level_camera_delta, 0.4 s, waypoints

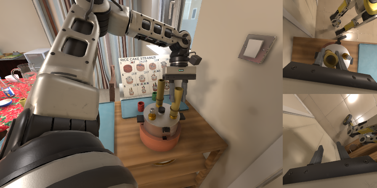R 387 297 -345, 0 100 0, -97 0 24, 44. L 140 249 355, 1 91 -42, -100 -1 -5, 32. Base. Head 55 33. Camera 491, 0 54 84, 100 0 0

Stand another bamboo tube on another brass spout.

R500500500 L500504500500500500490 B500500500
